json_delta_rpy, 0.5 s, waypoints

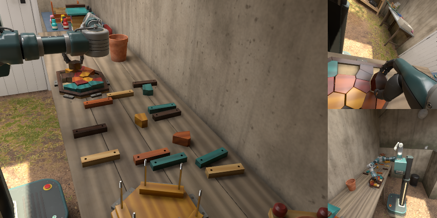R 382 197 97, -1 -1 -100, -82 57 0, 51, tips 15 12 124, 24 80 125, 6 77 125, -10 43 56, -22 42 51. Base. Camera 143 -1131 625, 43 73 -52, 88 -48 5

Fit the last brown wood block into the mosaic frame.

{"arm": {"position": {"x": -1.7, "y": 6.2, "z": -3.1}, "rotation": {"roll": 0.4, "pitch": -0.1, "yaw": 2.0}, "grip": 0.38, "thumb": {"thumb_x": 0.3, "thumb_y": 10.8, "thumb_z": -1.0}, "index": {"index_x": -0.7, "index_y": -5.2, "index_z": -0.4}, "middle": {"middle_x": 0.1, "middle_y": -4.2, "middle_z": -1.0}, "ring": {"ring_x": -0.5, "ring_y": -0.4, "ring_z": 0.5}, "little": {"little_x": 0.6, "little_y": -0.4, "little_z": 0.3}}}
